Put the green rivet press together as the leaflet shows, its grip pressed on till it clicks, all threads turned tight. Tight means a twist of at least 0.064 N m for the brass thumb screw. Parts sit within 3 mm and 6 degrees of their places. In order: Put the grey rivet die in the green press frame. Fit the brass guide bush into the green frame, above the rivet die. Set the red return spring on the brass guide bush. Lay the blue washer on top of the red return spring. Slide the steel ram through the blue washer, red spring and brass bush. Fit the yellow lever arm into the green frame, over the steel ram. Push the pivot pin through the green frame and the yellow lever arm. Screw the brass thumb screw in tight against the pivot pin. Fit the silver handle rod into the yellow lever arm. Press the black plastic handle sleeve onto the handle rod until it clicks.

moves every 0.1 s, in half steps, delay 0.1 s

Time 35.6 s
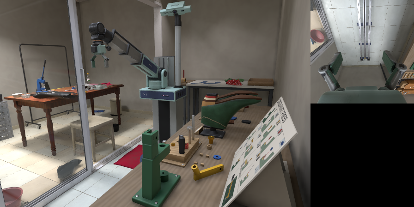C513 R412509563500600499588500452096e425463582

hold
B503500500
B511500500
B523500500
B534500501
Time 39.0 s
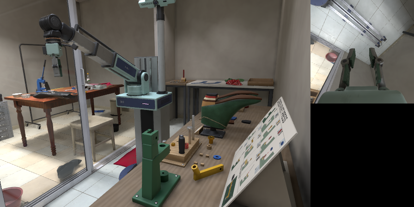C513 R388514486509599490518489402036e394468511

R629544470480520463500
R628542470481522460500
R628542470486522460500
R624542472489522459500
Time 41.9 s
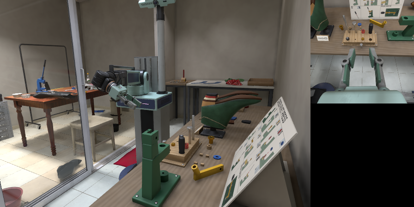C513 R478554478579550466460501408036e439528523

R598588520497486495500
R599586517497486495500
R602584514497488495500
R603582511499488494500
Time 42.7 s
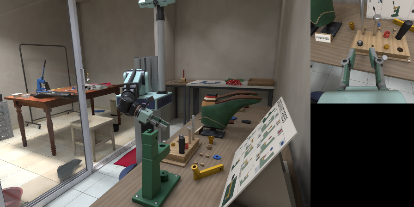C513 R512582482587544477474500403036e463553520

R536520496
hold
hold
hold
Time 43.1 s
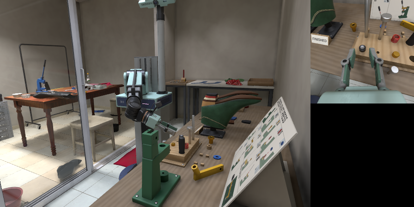C513 R518585482588542479476500403036e467556518

R512506497
R525512492
R535516490
R533516491
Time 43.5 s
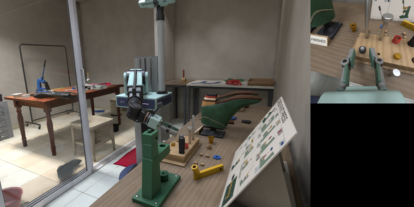C513 R521587481588542479477500403036e469557517

R530514493
R526512494
R518508496
hold
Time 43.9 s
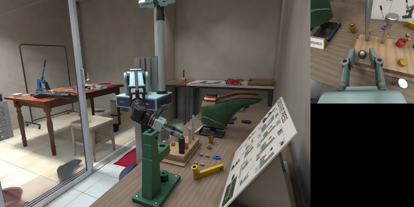C513 R526589480588542479477500403036e473559516

hold
hold
R500500500500500500465
hold
hold
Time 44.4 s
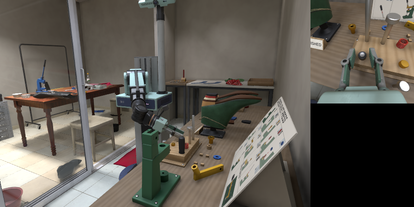C513 R526589480588542479476500403021e474559516

hold
R500498500
R500484500
R495466503
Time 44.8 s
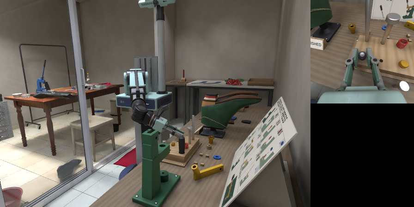C513 R526588480588542479477500403021e474559516

R472456511
R443456520500504500500
R412458520500506500500
R392458511500508500500
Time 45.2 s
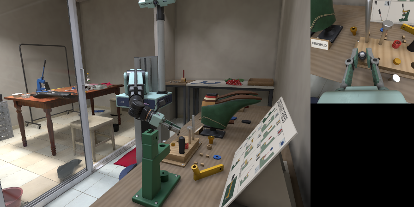C513 R516580482587543477474500403021e467552520

R384460489500508500500
R383464467500508500500
R392468440500508500500
R401474423500508500500
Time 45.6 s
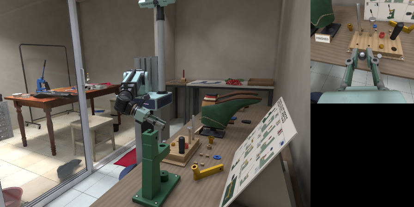C513 R499575478586543473470500404021e452547518

R415478405500508500500
R427484393500508500500
R442490382500508500500
R454494376500508500500
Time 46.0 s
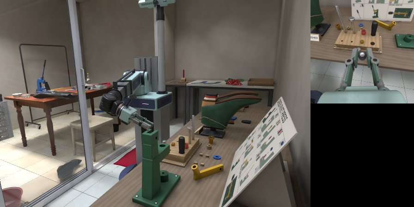C513 R485572458585543469466500406021e441545503

R466498372500508500500
R479502371500510500500
R491506369499510498500
R505510369497510499500
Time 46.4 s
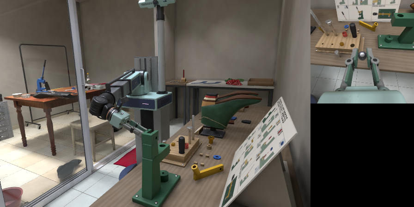C513 R481572436584542465461500408021e438545483

R519516372498508501500
R532520376500508500500
R548526382500508500500
R561528391500510500500
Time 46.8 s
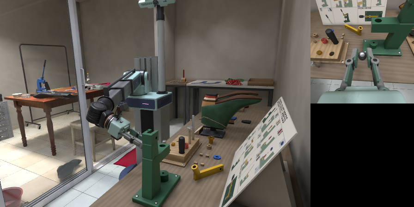C513 R486575418582542462458500409021e442548464

R574532405500508500500
R581532419500508500500
R565534445
R542530467500504500500
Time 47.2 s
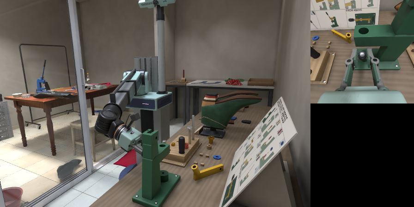C513 R498581403580542458454500411021e454553452

R520520486
R506510495
hold
hold
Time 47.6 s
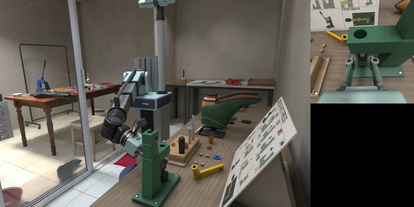C513 R501583401580542458453500412021e456556450

hold
R499506503
R499510503
R499516503
R500516500
R500512500
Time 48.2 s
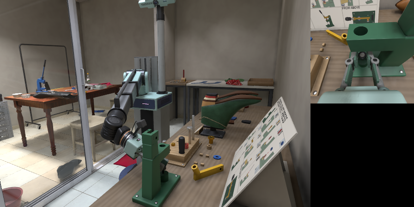C513 R501585402580542457453500412021e456558451

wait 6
R501500502
hold
hold
R501504502500500500500
R501510502
